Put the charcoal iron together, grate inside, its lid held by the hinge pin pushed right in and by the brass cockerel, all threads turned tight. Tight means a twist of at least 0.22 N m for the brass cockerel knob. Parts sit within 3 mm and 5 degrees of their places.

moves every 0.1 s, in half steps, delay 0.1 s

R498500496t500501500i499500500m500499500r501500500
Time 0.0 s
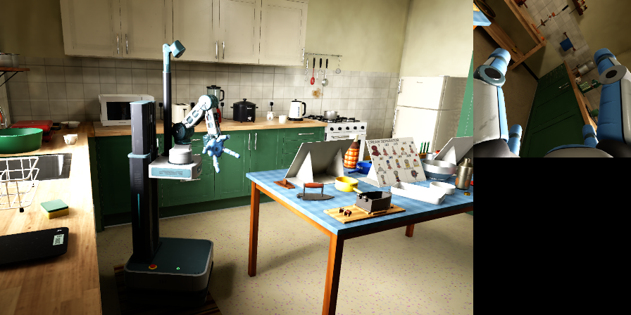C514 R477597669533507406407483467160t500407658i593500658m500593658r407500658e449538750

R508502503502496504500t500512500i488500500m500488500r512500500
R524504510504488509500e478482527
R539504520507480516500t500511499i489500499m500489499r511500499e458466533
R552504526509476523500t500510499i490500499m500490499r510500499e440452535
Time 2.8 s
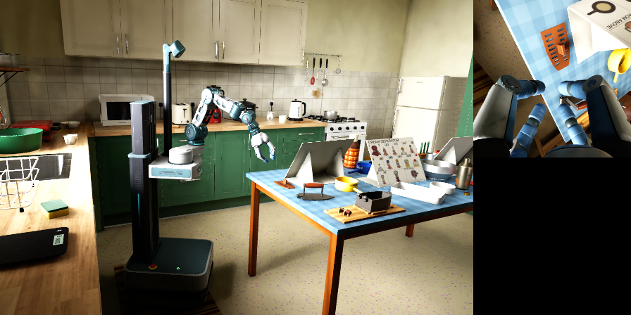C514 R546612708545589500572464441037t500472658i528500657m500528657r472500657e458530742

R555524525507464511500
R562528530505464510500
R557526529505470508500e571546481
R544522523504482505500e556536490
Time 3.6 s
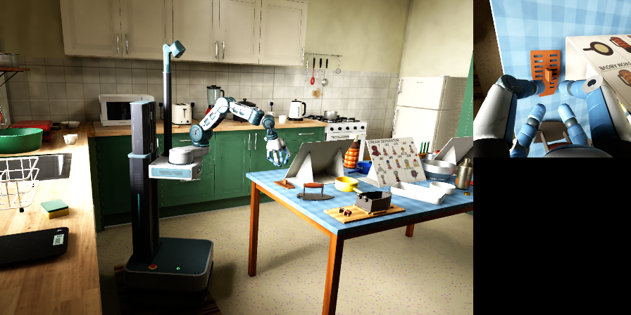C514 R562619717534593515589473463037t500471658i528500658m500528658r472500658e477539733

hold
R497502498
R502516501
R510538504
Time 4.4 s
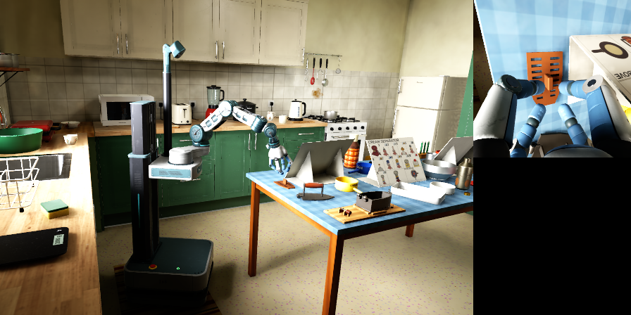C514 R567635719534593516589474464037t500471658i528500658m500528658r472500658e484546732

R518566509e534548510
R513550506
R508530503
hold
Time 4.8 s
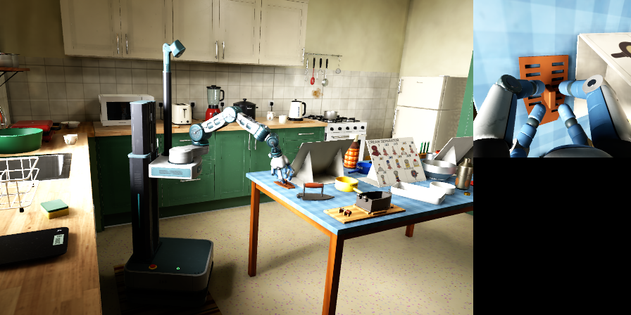C514 R571647720534593516589474464037t500471658i528500658m500528658r472500658e488553731

hold
hold
hold
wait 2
R495502497
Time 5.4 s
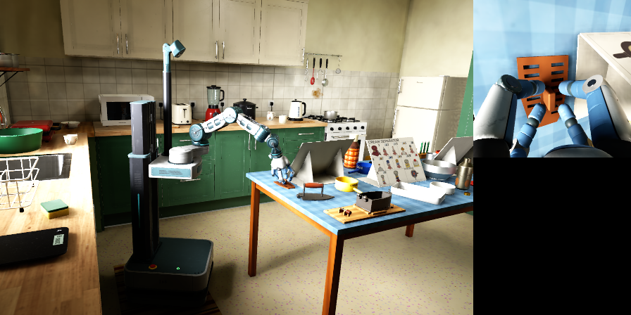C514 R571647721534593516589473464037t500471658i528500658m500528658r472500658e488553732

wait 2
R498500499
hold
Rt500501500i499500500m500499500r501500500
R499502497502502501500t500505498i494500498m500494498r506500498
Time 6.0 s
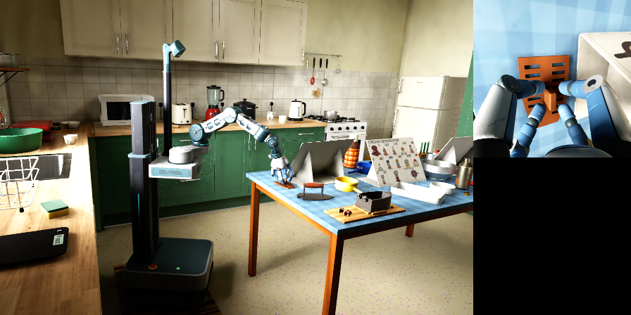C514 R571647720534593516589473464037t500472658i528500658m500528658r472500658e488553731

Rt500506500i495500500m500495500r505500500
R498502496t500505500i496500500m500496500r504500500
Rt500504501i497500501m500497501r503500501
Rt500498500i496500500m500496500r504500500
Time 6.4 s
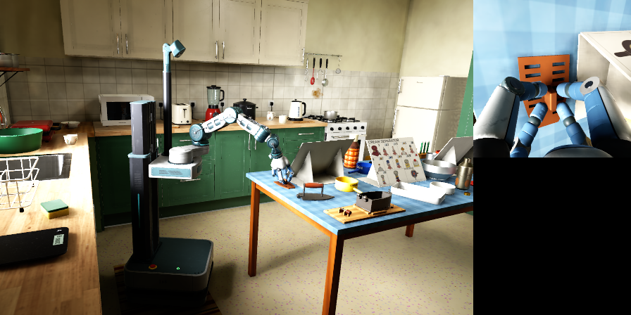C514 R571647720534593516589474463026t500478658i523500658m500523658r477500658e488554731

Ri495500500m500495500r505500500
Rt500504499i497500499m500497499r503500499
R498502499t500510497i490500495m500490495r510500495
Rt500514494i484500491m500484491r516500491
R497502498499500502500i483500490m500482490r518500490
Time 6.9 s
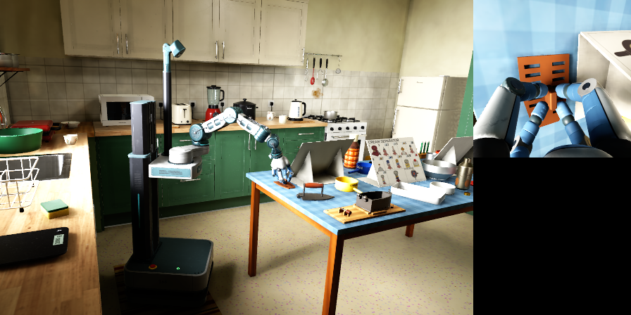C514 R571647720534593516589474463022t500480657i520500657m500520657r480500657e488554731

R492500495497500505500r516500492
R488500493494500513500
R486500491491500522500i484500492
R486500491487500528500t500509496m500484492
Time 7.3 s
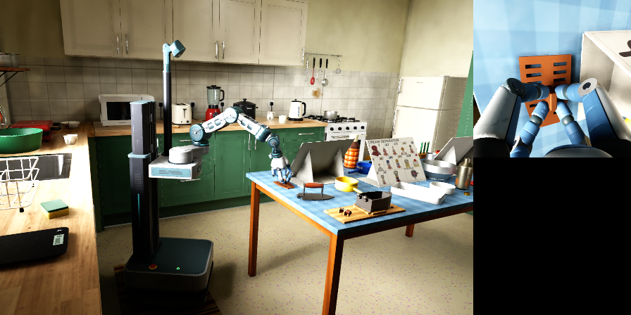C514 R569647719527596513591480463019t500481656i519500656m500519656r481500656e491554732

R485498493485500531500
R485498493485500531500
R487500494490500524500
R489498495493500515500
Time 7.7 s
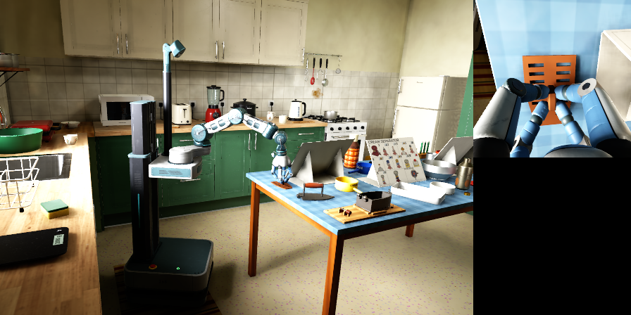C514 R566647718505600503594497465017t500481656i517500656m500518656r481500656e497556735

R490496496496500507500i487501493m500487493r515501492
R490490496
R487470494
R484448492500496496500
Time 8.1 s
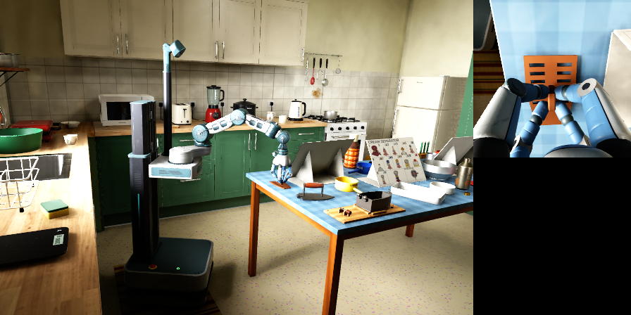C514 R564646717500600500594500465017t500481656i517500655m500517656r481500656e497555736

R479430489498486485500
R474426488494476475500
R472432487494474472500t500510496i487501494r515501492e432456528
R475444487494474472500
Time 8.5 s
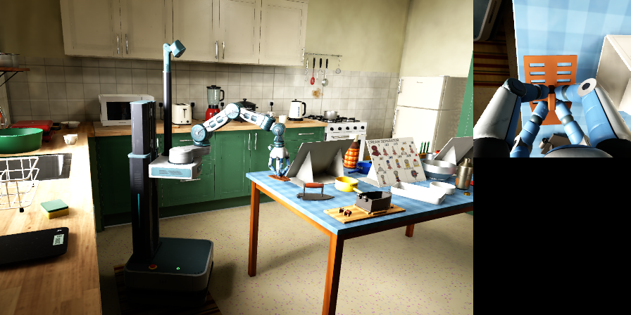C514 R560631715513599499596487477017t500481656i517500655m500517655r481500656e484543739

R478452486491476473500t500510495i487501494m500487494r515501492
R480454487490478475500i487501494r515501492
R479456489489478476500i487501494r515501492
R480458487487478475500i487501493r515501492
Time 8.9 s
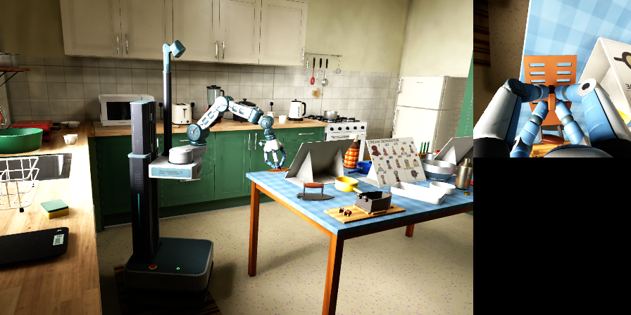C514 R557621713533594496594467496017t500481656i518500656m500518656r481500656e470536742

R480460487485478474500i487502493r515501492
R477460488484480476500i487502493r515502492
R477460488483480478500i487502493r515502492
R480458487482480477500i487502493r516502492
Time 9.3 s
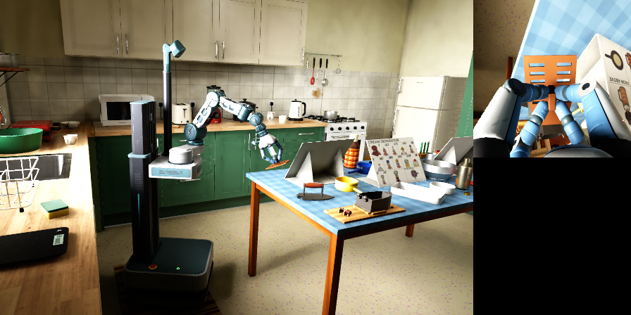C514 R553612710551586493586451515017t500481656i518500656m500518656r481500656e457531745

R478456486482482477500i487502494r516502492
R478454486480484476500i487502494r515502492
R476450485479484477500i487502494r515502492
R475450484481486478500i487502494r515502492
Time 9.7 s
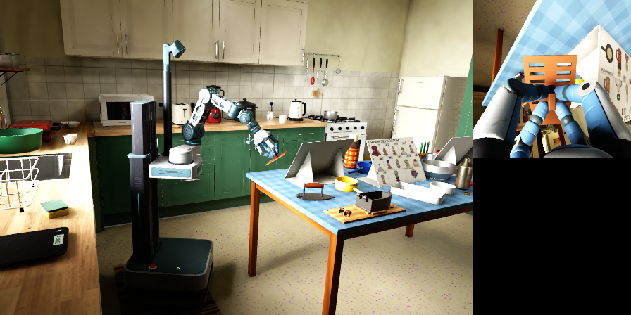C514 R550602708566574488573440534017t500482656i518500656m500518656r481500656e447527748

R476454485483490482500i487502494r515502492
R481462488487492487500i487502494r515502492
R489478491i487502494r515502492
Rt500510495i487502494r515502492
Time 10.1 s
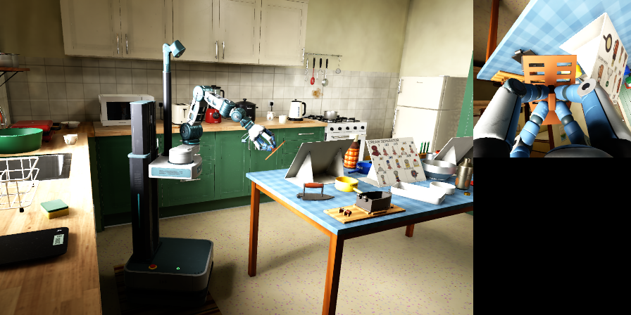C514 R546592705575564486562437546017t500482656i518500656m500518656r481500656e441525750

Ri487502494r515502492
Ri487502494r515502492
Ri487502494r515502492
Ri487503494r515502492 B500500495
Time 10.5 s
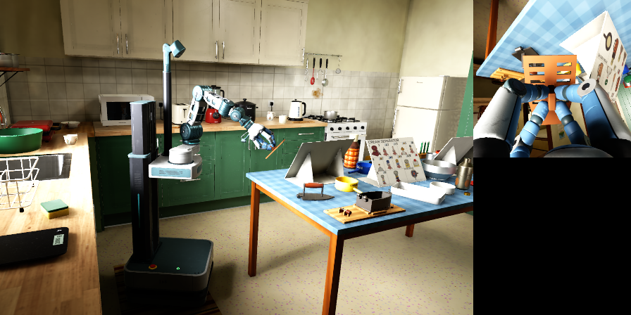C514 R546592705575564486562437546017t500482656i518500656m500518656r481500656e441525750

Ri487503494r515503492 B500500486
Ri487503494r515503492 B500500476
Ri487503494r516503492 B500500467
R496500495i487503494r516503492 B500500459
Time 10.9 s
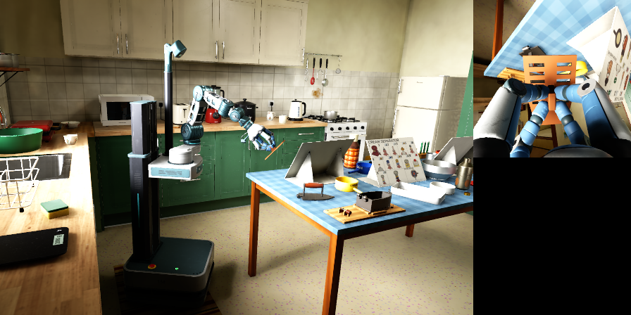C514 R544592695574564481565437542017t500482656i518500656m500518656r481500656e442525747

Ri487503494r516503492 B500500451
Ri487503493r516503491 B500500445
Ri487503493m499487493r516503491 B500500439
Ri487503493m499487493r516503491 B500500433
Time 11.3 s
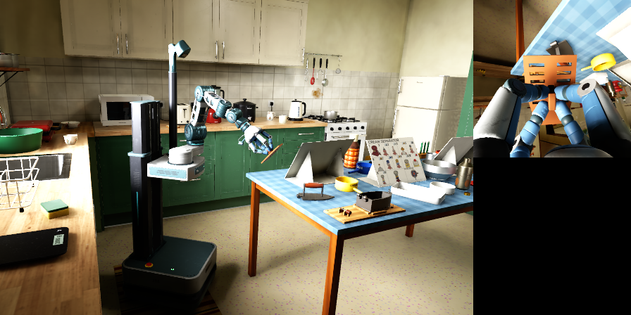C514 R536592671570564469572437531017t500482656i518500656m500518656r482500656e444525739

R496500495i488503494r516503492 B500500428
Ri488503494r516503492 B500500425
Ri488503494m499487494r516503492 B500500423
R496498500498500499500i488503494m499487494r516503491 B500500421
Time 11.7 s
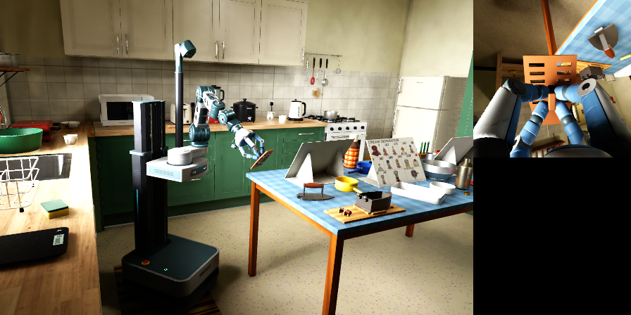C514 R519592640561564454577437513017t500482656i518500656m500518656r482500657e446525728

Ri488503494m499487494r516503491 B500500420
Ri488503494m499487493r516503491 B499500419
Ri488503494m499487493r516503491 B500500421
Ri488503494m499487493r516503491 B501500425
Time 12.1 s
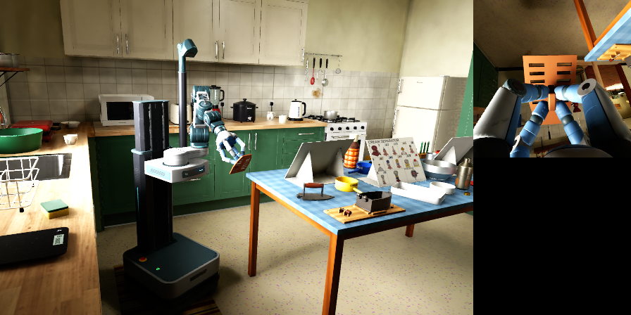C514 R494592613548564440578437495017t500482656i518500656m500518656r482500656e445525716

Ri488503494m499487494r516503491 B500500429
Ri488503494m499487494r516503491 B500500434
Ri488503494m499487494r516503491 B500500439
R500502500i488503494m499487493r516503491 B500500446
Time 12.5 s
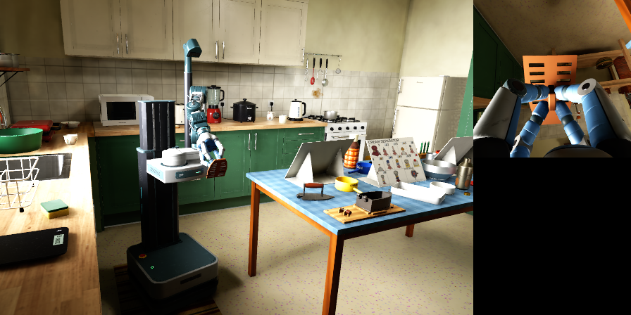C514 R468592595534564431575437479017t500482656i518500656m500518656r482500656e441525706

Ri488503494m499487493r516503491 B500500453
R501500503i488503494m499487493r516503491 B500500461
Ri488504494m499487494r516503491 B500500469
Ri488504494m499488494r516503491 B500500478
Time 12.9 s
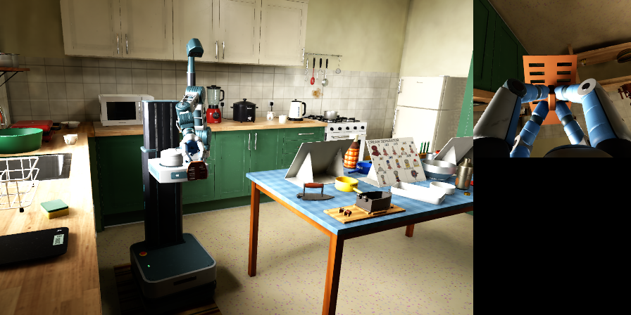C514 R450592587525564427571437469017t500482656i518500656m500518656r482500656e438525701

R502500501i488504494m499488494r516504491 B500500487
Ri488504494m499487493r516504491
Ri488504494m499487493r516504491 B503500500
Ri488504494m499487493r516504490 B508500501
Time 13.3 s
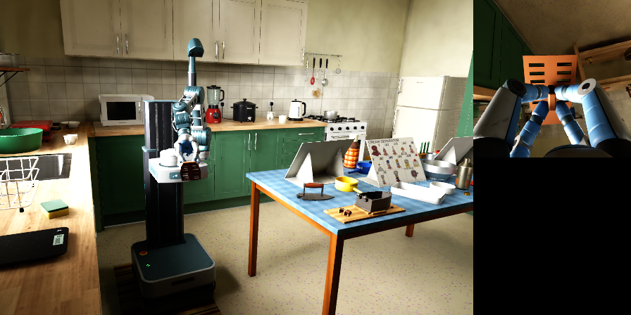C514 R447592586524564427571437468017t500482656i518500656m500518656r482500656e438525699

Ri488504494m499488494r516504491 B514500501
Ri488504494m499488494r516504491 B519500501
Ri488504494m499488494r516504491 B524500501
Ri488504494m499488494r516504491 B529500501
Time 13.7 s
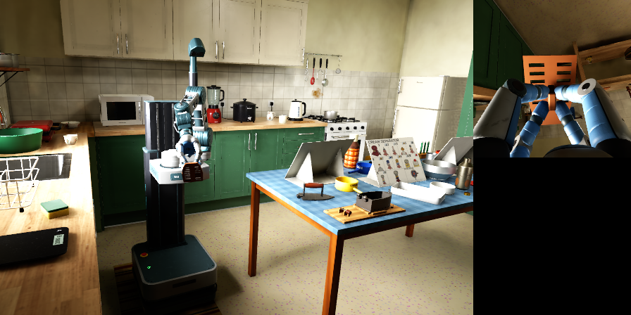C514 R451592579524564427571437468017t500482656i518500656m500518656r482500656e441525692

Ri488504494m499488494r516504491 B534500501
Ri488504494m499488494r516504491 B539500501
Ri488504494m499488494r516504491 B543500501
Ri489504494m499488494r516504491 B547500501
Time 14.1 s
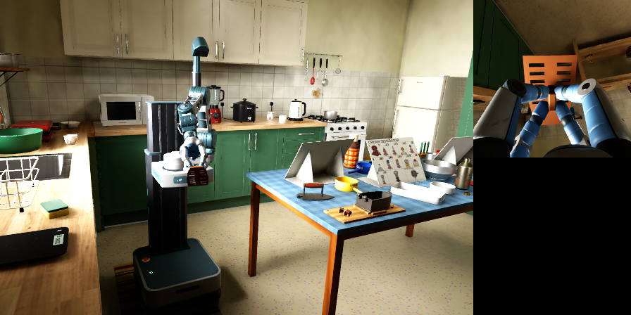C514 R459592563524564427571437468017t500482656i518500656m500518656r482500656e449525677

Ri489504494m499488494r516504491 B551500501
Ri488504494m499488494r516504491 B555500501
Ri488504495m499488494r516504491 B559500501
Ri489504495m499488494r516504491 B562500502
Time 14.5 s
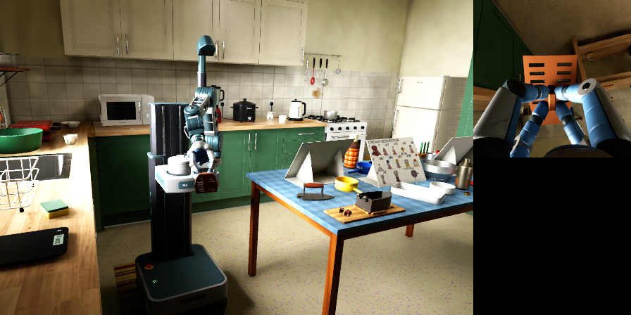C514 R470592542524564427571437468017t500482656i518500656m500518656r482500656e460525655

Ri488504495m499488494r516504491 B564500502
Rt500511494i488504494m499488494r516504491 B566500502
Ri488504494m499488494r516504491 B568500501
Ri488504494m499488494r516504491 B570500501
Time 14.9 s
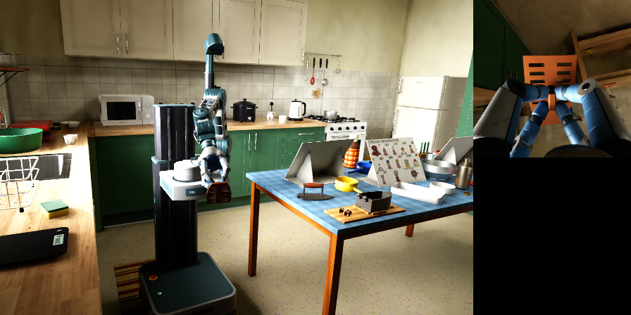C514 R484592515524564427571437468017t500482656i518500656m500518656r482500656e473525629

Ri489504495m499488494r516504491 B571500502
Ri489504495m499488494r516504491 B572500502
Rt500510495i489504495m499488494r516504491 B572500502
Ri489505495m499488494r516504491 B572500502
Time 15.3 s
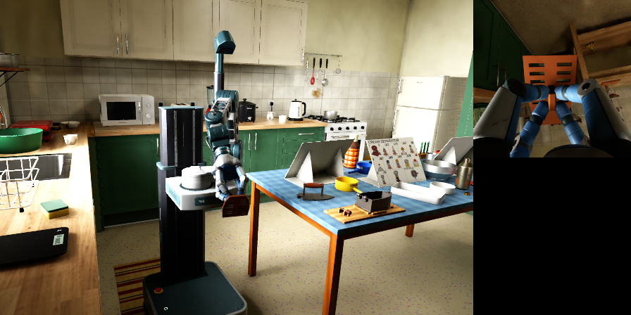C514 R499592487525564427571437469017t500482656i518500656m500518656r482500656e488525600

Ri489505495m499488494r516504491 B572500502
Ri489505495m499488494r516504491 B571500501
Ri489505495m499488494r516505491 B569500501
Ri489505495m499488494r516505491 B568500501
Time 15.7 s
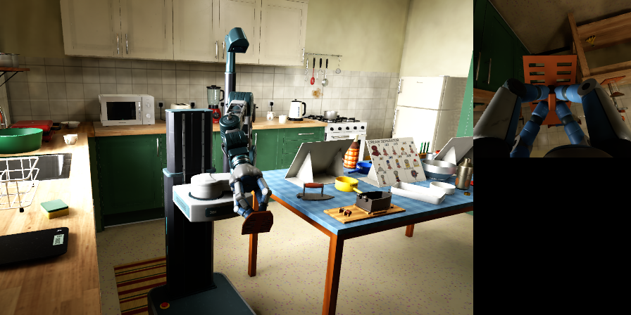C514 R514592458525564427571437469017t500482656i518500656m500518656r482500656e502525572

Ri489505495m499488494r516505491 B566500502
Ri489505495m499488494r516505491 B564500502
Ri489505495m499488494r516505491 B561500501
Ri489505495m499488494r516505491 B558500502
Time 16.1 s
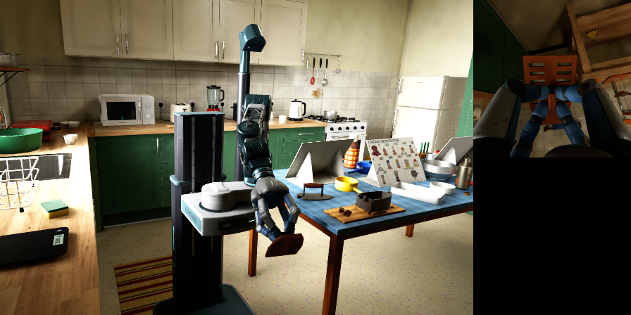C514 R528592433525564427571437469017t500482656i518500656m500518656r482500656e515524548

Ri489505494m499488494r516505491 B555500501
Ri489505495m499488494r516505491 B551500501
Ri489505495m499488494r516505491 B547500501
Ri489505495m499488494r516505491 B543500501
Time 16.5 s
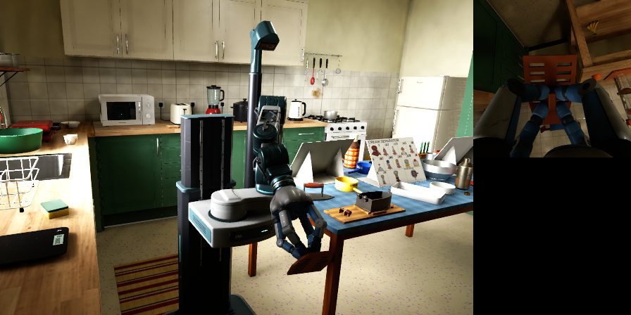C514 R539592412525564428572437470017t500482656i518500656m500518656r482500656e526524528

Ri489505495m499488494r516505491 B538500501
Ri489505495r516505491 B533500500
Ri489505495m499488494r516505491 B528500502
Ri489505495r516505491 B523500501
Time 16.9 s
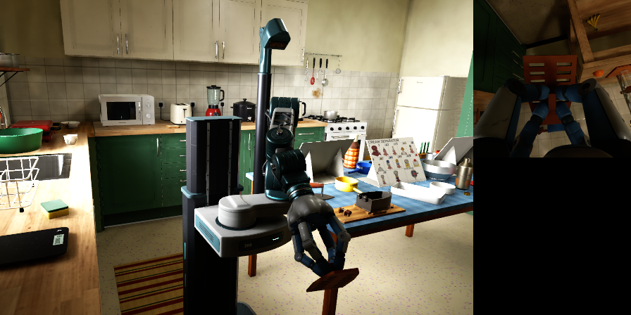C514 R547592399526564428572437470017t500482656i518500656m500518656r482500656e533524514

Ri489505495r516505491 B518500500
Ri489505495r516505491 B514500500
Ri489505495r516505491 B509500500
Ri489505495r516505491
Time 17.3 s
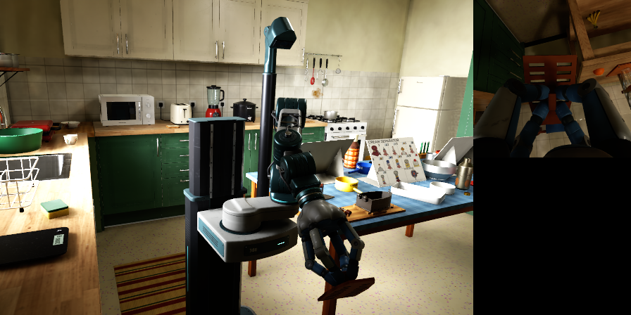C514 R550592393526564428572437470017t500482656i518500656m500518656r482500656e536524509

Ri489505495r516505491
Ri489505495r516505491
Ri489505495r516505491
Ri489505495r516506491
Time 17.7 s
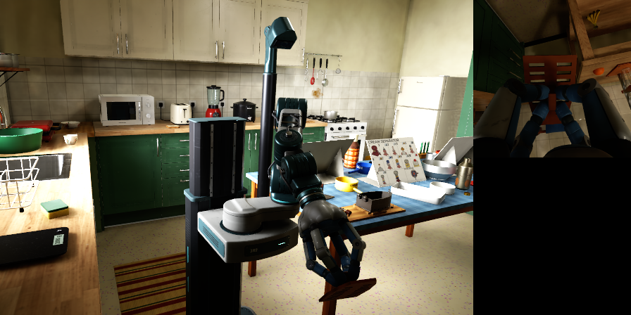C514 R550592393526564428572437470017t500482656i518500656m500518656r482500656e536524509

Ri489505495r516506491
Ri489505495r516506491
Ri489505495r516506491
Ri489505495r516506491
Ri489505495r516506491
Ri489505495r516506491
Ri489505495r516506491 B501500502
Ri489505495r516506491 B502500507
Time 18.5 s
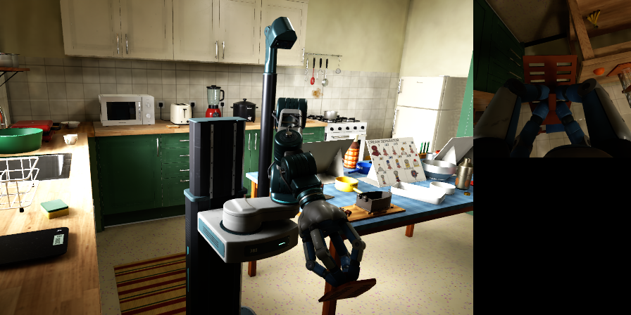C514 R550592393526564428572437470017t500482656i518500656m500518656r482500656e536524509

Ri489505495r516506491 B504500515
Ri489505495r516506491 B506500523
R501500503i489505495r516506491 B508500530
Ri489505495r516506491 B509500536
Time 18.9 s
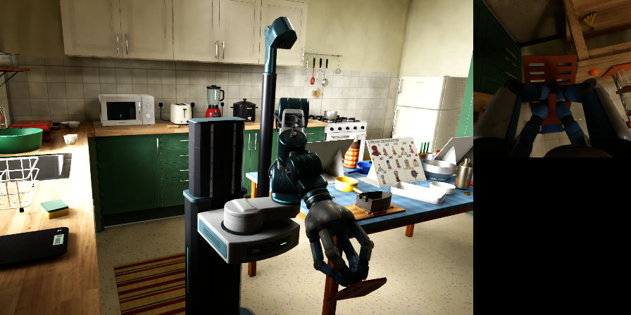C514 R558592394529564429573437474017t500482656i518500656m500518656r482500656e539524509

R500500504i489505495r516506491 B511501542
Ri489505495r516506491 B513501547
Ri488505495r516506491 B515501552
Ri488505495m499489495r516506491 B516501557
